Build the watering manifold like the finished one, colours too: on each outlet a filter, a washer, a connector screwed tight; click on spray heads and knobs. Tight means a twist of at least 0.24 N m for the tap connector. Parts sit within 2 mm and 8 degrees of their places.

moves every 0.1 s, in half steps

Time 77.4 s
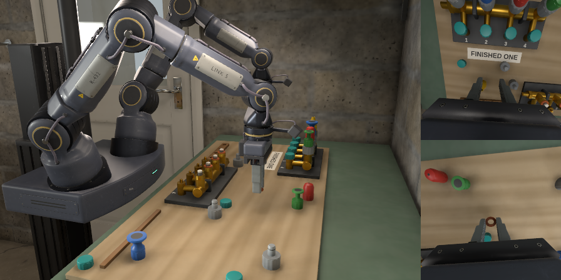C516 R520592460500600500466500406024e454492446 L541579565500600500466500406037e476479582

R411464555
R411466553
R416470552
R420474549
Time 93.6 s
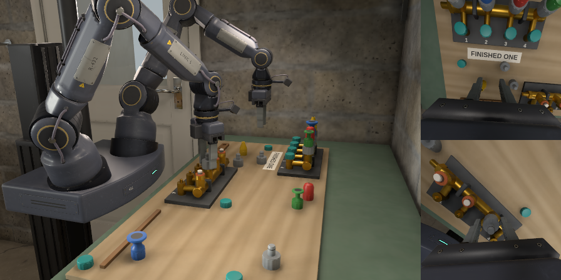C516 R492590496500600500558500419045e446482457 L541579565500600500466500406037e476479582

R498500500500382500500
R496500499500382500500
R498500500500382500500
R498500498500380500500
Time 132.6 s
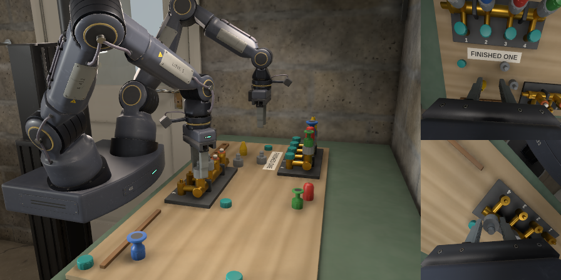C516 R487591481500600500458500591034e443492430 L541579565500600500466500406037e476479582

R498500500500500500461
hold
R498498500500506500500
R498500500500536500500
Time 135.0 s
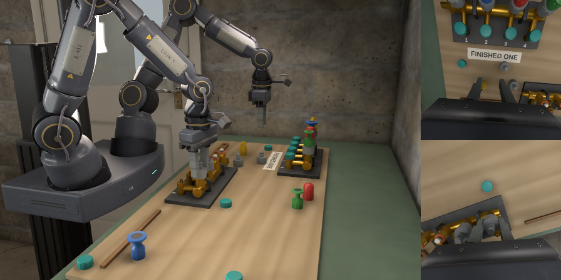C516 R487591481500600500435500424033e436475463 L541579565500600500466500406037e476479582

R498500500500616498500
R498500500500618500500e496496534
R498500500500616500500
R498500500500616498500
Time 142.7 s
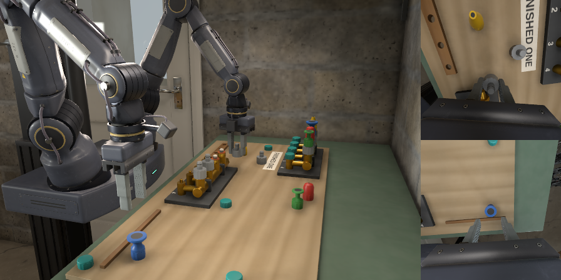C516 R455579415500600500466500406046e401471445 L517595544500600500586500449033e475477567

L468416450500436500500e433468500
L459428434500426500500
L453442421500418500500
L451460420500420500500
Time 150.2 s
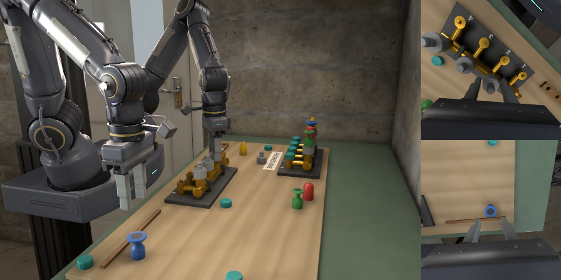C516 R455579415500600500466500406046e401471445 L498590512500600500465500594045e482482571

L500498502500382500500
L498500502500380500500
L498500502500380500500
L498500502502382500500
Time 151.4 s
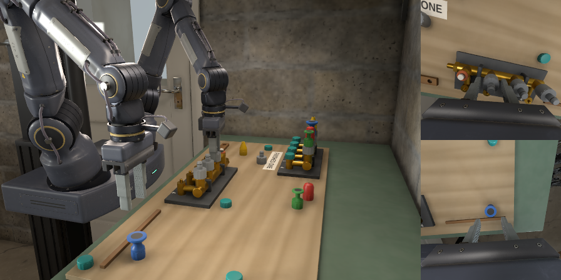C516 R455579415500600500466500406046e402471445 L498590512500600500489500401045e469474558

L500498500500380500500
L498500502500380500500
L498500502500380500500
L498500502500384500500
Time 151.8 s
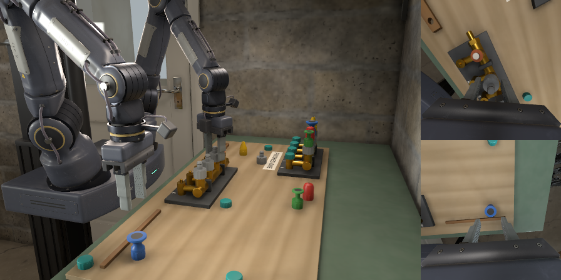C516 R455579415500600500466500406046e402471445 L498590512500600500571500430045e463473552

L500498502500380498500
L500498502500382498500
L498498502498380500500e475500471
L498500502498390500500
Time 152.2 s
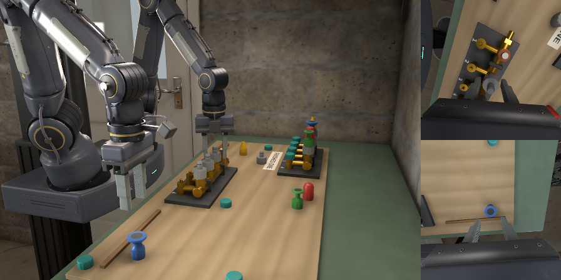C516 R455579415500600500466500406046e402471445 L498589512500600500599500511045e457473545

L500500502500404500500
L500500502500434500460
L500498502500468500460
L498498502500492500460
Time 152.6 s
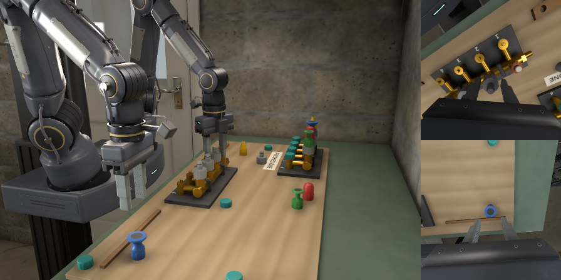C516 R455579415500600500466500406046e402471445 L498589512500600500581500559045e453473540

L498500502
L498500502500500500460
L500500502500500500490
L500500502500520500490
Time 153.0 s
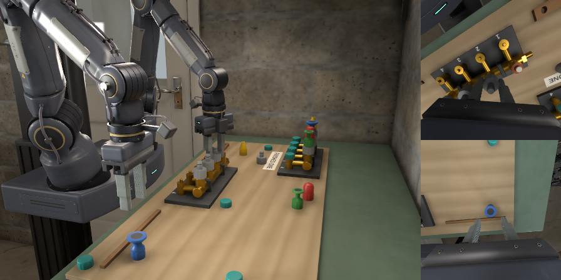C516 R455579415500600500466500406046e402471445 L498589512500600500581500559033e453473540

L500500502500554500490
L500500502500584500500
L500500502500604500500
L500500502500614500500
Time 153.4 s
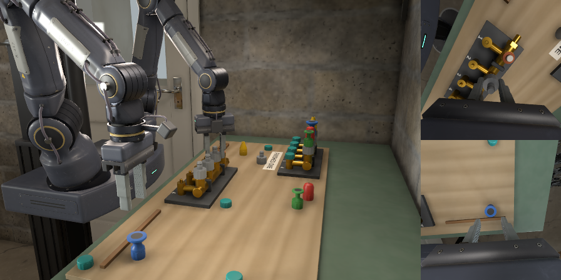C516 R455579415500600500466500406046e402471445 L498589512500600500600500506033e458473546

L500500502500618500500
L500500502500618500500
L500500502500616500500
L500500502500616500500
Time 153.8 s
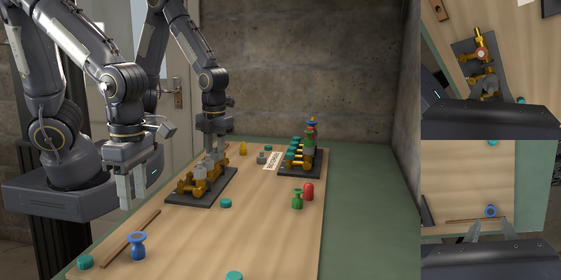C516 R455579415500600500466500406046e402471445 L498590512500600500567500426033e464473552

L500500502500618500500
L500500502500618500500
L500500502500620500500
L500500502500618500500
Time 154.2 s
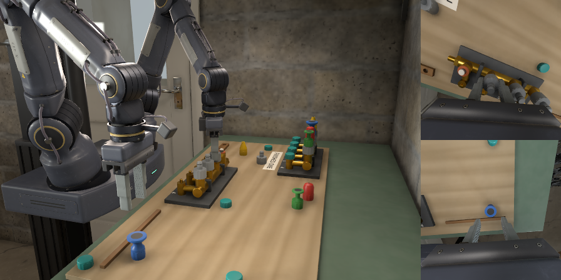C516 R455579415500600500466500406046e402471445 L498590512500600500485500401033e469475558

L500500502500620500500
L500500502500618500500
L498500502500618500500
L498500502500616500500
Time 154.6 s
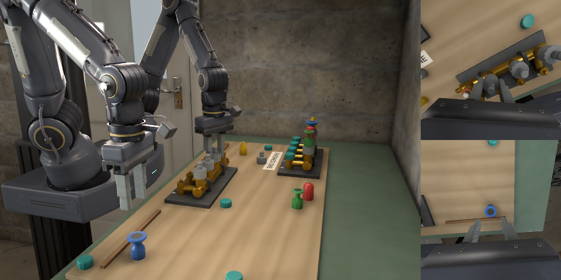C516 R455579415500600500466500406046e402471445 L498590512500600500414500449033e474477563

L498500502500620500500
L498500502500618500500
L498500502500620500500
L498500502500618500500
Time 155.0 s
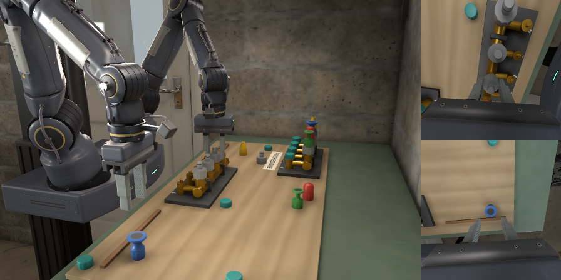C516 R455579415500600500466500406046e402471445 L498590512500600500407500536033e478479567

L498500502500618500500
L498500502500620500500
L498500502500620500500
L498500502500620500500
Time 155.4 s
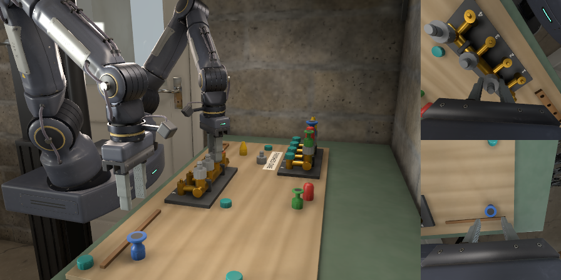C516 R455579415500600500466500406046e401471445 L498590512500600500469500595033e483482571

L498500502500618500500
L498500502500620500500
L498500502500618500500
L498500502500612500500
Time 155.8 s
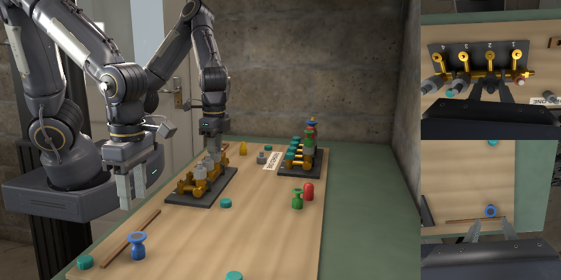C516 R455579415500600500466500406046e401471445 L498590512500600500555500583033e488486575

L498500502500596500500
L498500502500570500500
L498500502500532500500
hold
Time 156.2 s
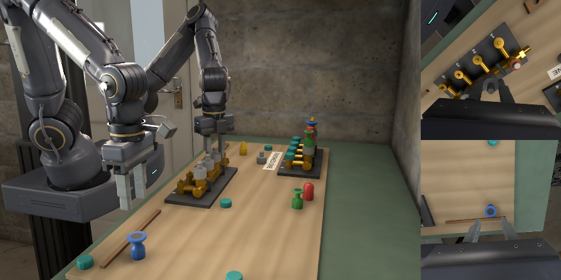C516 R455579415500600500466500406046e401471445 L498590512500600500589500546033e490489578

hold
L498500502500500500512
hold
hold
hold
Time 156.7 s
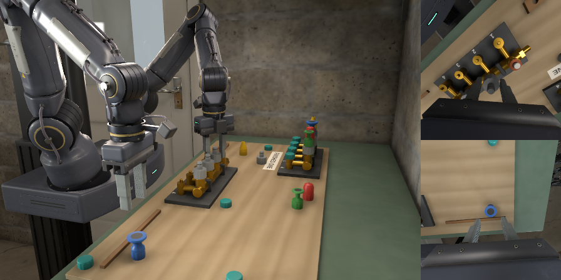C516 R455579415500600500466500406046e401471445 L498590512500600500589500546045e490489578

L500500502500494500500
L500498502500464500500
L500498500500432500500
L498498500500406500500
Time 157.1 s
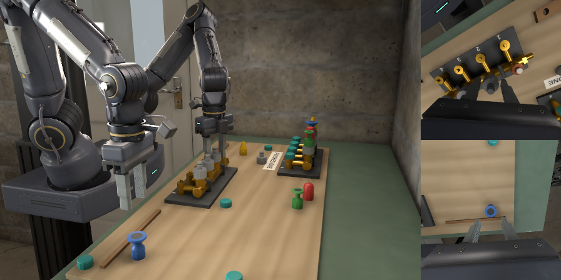C516 R455579415500600500466500406046e402471445 L498590512500600500574500567045e489488576

L498498502500388500500
L498498502500382498500
L500498502500382500500
L500498500500380500500
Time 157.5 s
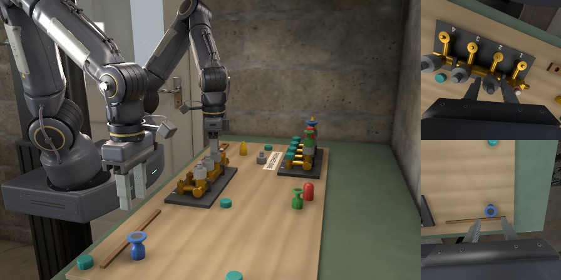C516 R455579415500600500466500406046e402471445 L498590512500600500497500600045e484483573

L500498502500380500500
L498498502500384500500
L498498502500384500500
L498498500500382500500
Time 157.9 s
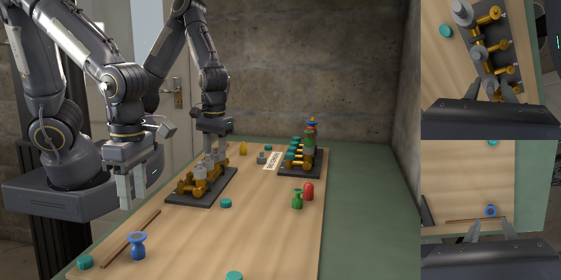C516 R455579415500600500466500406046e402471445 L498590512500600500421500561045e480480569

L498500502500380500500
L500500502500382500500
L500498502500382500500
L498498502500384500500
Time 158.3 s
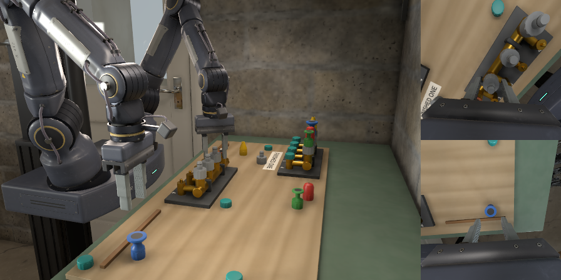C516 R455579415500600500466500406046e402471445 L498590512500600500403500475045e475477564

L498498502500384500500
L500500500500382500500
L500500500500382500500
L498498502500382500500
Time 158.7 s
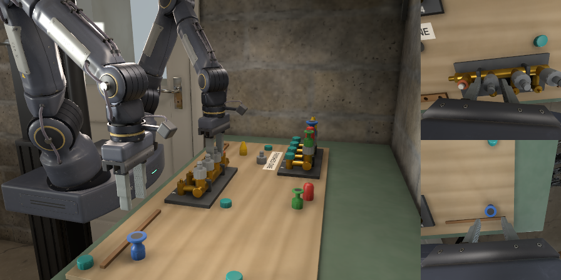C516 R455579415500600500466500406046e402471445 L498590512500600500458500409045e471475559

L498498502500382500500
L498500502500380500500
L500500502500382500500
L500498502500384500500
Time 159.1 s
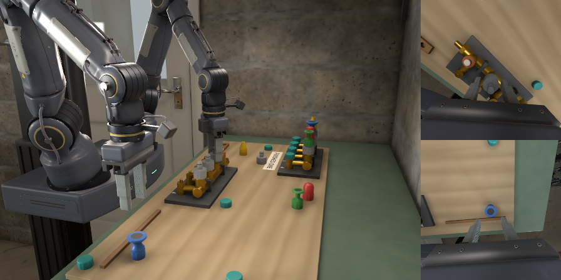C516 R455579415500600500466500406046e402471445 L498590512500600500544500410045e465474554

L500498502500380500500
L498500502500380500500
L498500502500382500500
L498498502500384498500
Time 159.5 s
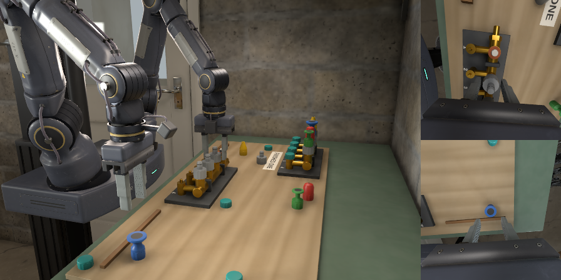C516 R455579415500600500466500406046e402471445 L498590512499600500598501479045e460473547

L500498502500386498500
L500500502500398500500
L500500502500414500460
L498498502498452500460
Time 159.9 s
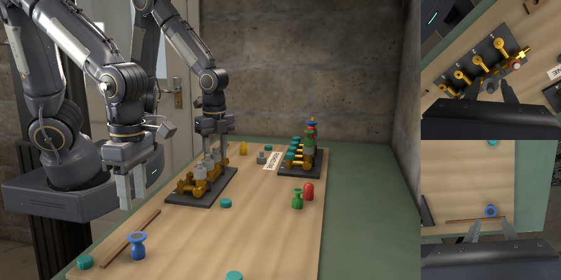C516 R455579415500600500466500406046e402471445 L498590512500600500585500553045e453473540

L498498502498484500460
hold
hold
L498500502500500500465
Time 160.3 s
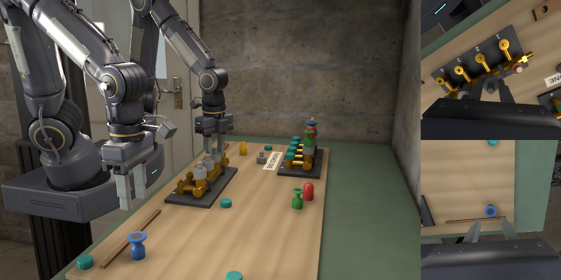C516 R455579415500600500466500406046e402471445 L498590512500600499581500559033e453473539

L500500502500506500500
L500500502500536500500
L500500502500568498500
L500500502500592498500
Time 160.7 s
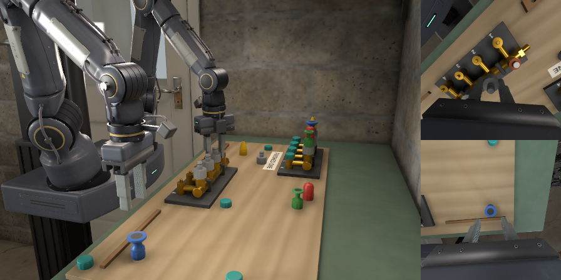C516 R455579415500600500466500406046e402471445 L498590512500600500593500536033e455473542

L500500502500610498500
L500500502500616498500
L500500502500616498500
L500500502500616498500
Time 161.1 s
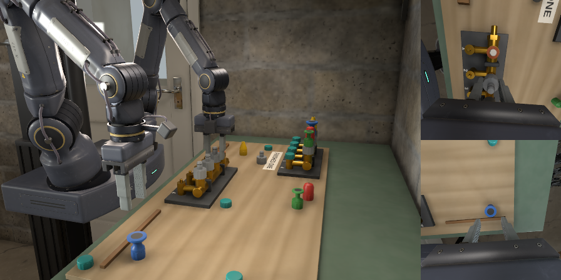C516 R455579415500600500466500406046e402471445 L498590512500600500589500454033e461473549

L500500502500616498500
L498500502500618500500
L498500502500616500500
L498500502498616500500
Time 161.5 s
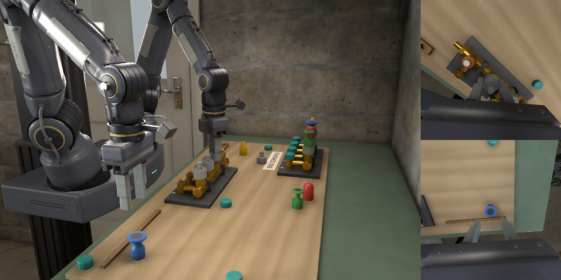C516 R455579415500600500466500406046e402471445 L498590512500600500521500402033e467474555

L498500502498616500500
L498500502500614500500
L498500502500616500500
L498500502500618500500
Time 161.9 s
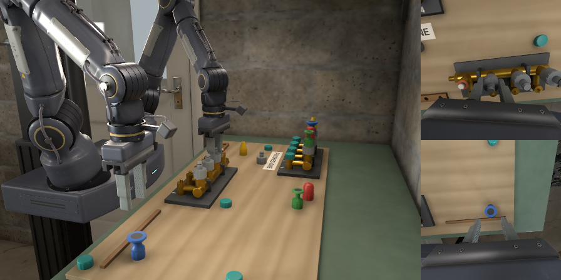C516 R455579415500600500466500406046e401471445 L498590512500600500439500421033e472476560

L498500502500616500500
L498500502500614500500
L498500502500616500500
L498500502500616500500
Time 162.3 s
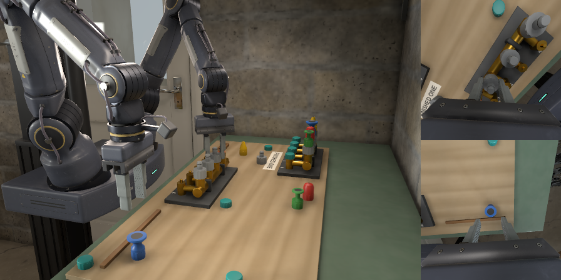C516 R455579415500600500466500406046e401471445 L498590512500600500400500496033e476478565

L498500502500618500500
L498500502500616500500
L498500502500618500500
L498500502500618500500
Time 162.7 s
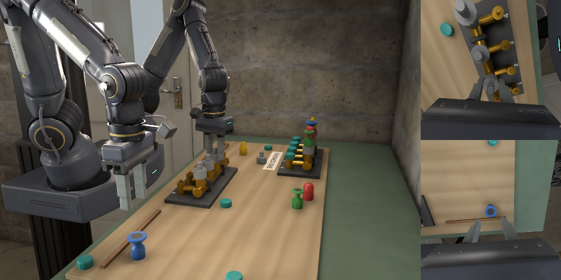C516 R455579415500600500466500406046e401471445 L498590512500600500434500575033e481481569

L500500502500616500500
L500500502500614500500
L500500502500612500500
L500500502500602500500
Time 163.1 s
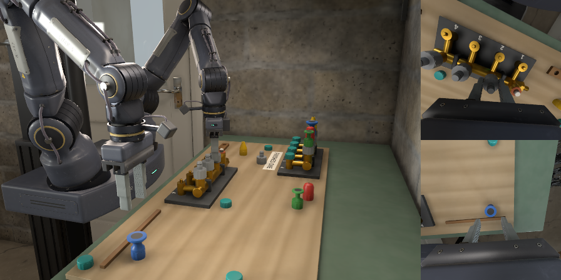C516 R455579415500600500466500406046e401471445 L498590512500600500513500599033e485484573

L500500502500590500500
L498500502500574500500
L498500502500562500500
L498500502500550500500
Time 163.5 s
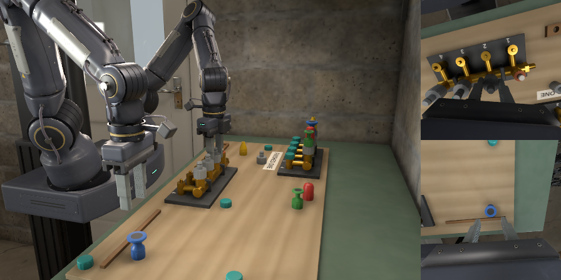C516 R455579415500600500466500406046e402471445 L498590512500600500565500576033e488487576

L498500502500542500500
L500500502500526500500
hold
hold
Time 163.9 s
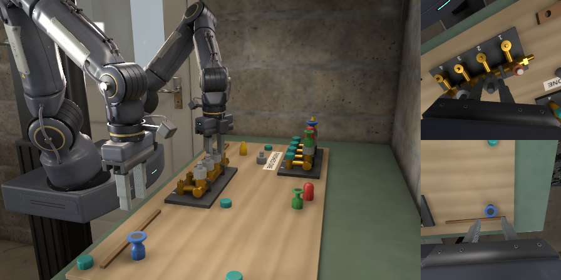C516 R455579415500600500466500406046e402471445 L498590512500600500577500564033e489488576

L500500502500506498513
hold
hold
L500500502500504500500
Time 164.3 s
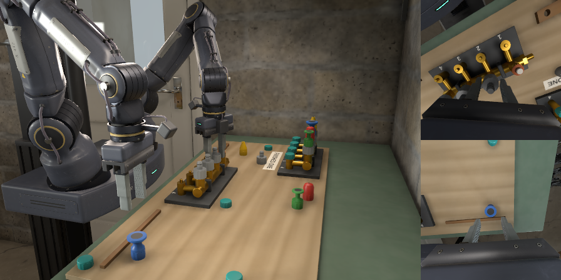C516 R455579415500600500466500406046e402471445 L498590512500600500578500563046e489488576

hold
hold
L498496500
L498484500
L498466502
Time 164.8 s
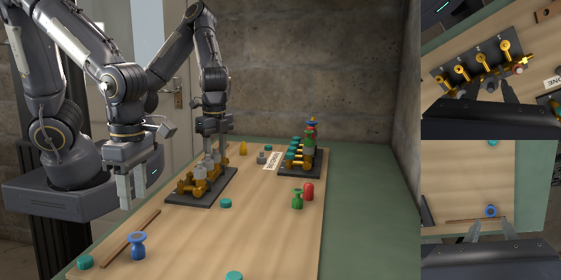C516 R455579415500600500466500406046e402471445 L498589512500600500579500562046e489487577

L499438504500496500500
L505422507500484500504
L520442522500448500500
L536478539500414500500
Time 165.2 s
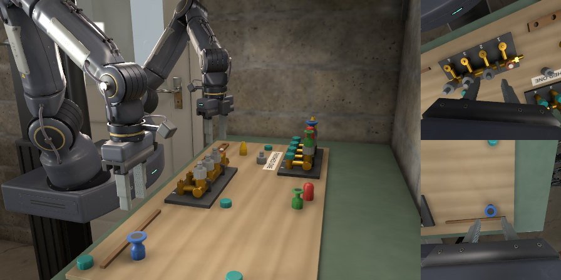C516 R455579415500600500466500406046e402471445 L500576514500600500566500575050e481482581

L546498549500396500500
L548506549500394500500
L548510549500392500500
L548512549500392500500
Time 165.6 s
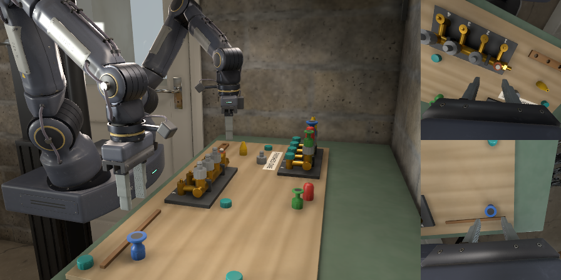C516 R455579415500600500466500406046e402471445 L511577524500600500493500600050e477480584

L546512549500392500500
L546514549500392500500
L546516549502392500500
L546518549502392500500
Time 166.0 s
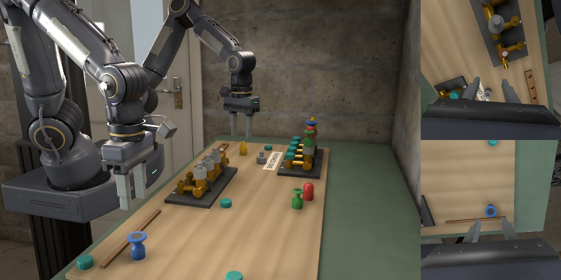C516 R455579415500600500466500406046e402471445 L521580535499600500422500563050e477480584

L546516547500396498500
L546518547500394498500
L543520544500398500500
L541522544500400500500
